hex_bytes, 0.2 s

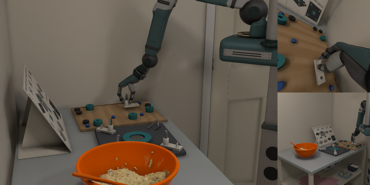R -62 548 1712, 0 100 0, -95 0 30, 16, tips 15 30 125, 23 61 125, 6 61 126. Base. Camera 606, 0 28 96, 100 0 0

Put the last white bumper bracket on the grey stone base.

8707986D87FC8077BAFD8800800800800800800800800800800800800
